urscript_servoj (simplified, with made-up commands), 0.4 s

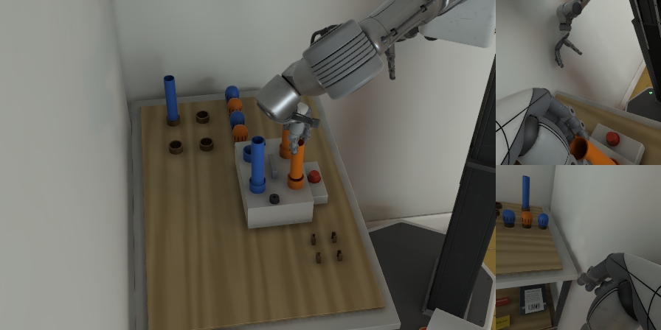R joints -42 19 -27 131 -4 -44 35, 274 -204 900, 5 33 -94, 99 -11 1, 104, tips 9 -10 133, 25 112 135, 7 113 135, -11 113 131. L joints 44 95 -89 137 99 -25 -60, 328 332 1015, -1 0 -100, -1 100 0, 21, tips 15 -30 134, 26 -68 135, 7 -68 135, -11 -46 60. Torso joints 938. Base. Camera -49 1509 2079, 29 -68 -68, -92 -39 -1
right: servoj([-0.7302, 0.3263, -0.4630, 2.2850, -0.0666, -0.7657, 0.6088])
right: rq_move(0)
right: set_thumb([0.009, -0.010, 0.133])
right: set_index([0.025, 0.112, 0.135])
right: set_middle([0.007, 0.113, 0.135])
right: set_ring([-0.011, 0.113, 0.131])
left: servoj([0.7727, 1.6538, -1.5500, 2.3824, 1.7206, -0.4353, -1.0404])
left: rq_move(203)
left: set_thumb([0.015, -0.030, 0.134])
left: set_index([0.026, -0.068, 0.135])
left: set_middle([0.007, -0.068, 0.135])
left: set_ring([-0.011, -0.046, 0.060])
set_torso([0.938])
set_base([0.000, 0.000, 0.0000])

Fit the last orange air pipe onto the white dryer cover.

right: servoj([-0.7291, 0.3268, -0.4632, 2.2883, -0.0662, -0.7700, 0.6095])
left: servoj([0.7873, 1.6126, -1.6032, 2.3408, 1.7203, -0.4059, -1.0576])
left: rq_move(239)
left: set_thumb([0.019, -0.064, 0.121])
left: set_index([0.023, -0.049, 0.128])
left: set_middle([0.006, -0.052, 0.128])
left: set_ring([-0.011, -0.045, 0.061])
set_torso([0.937])
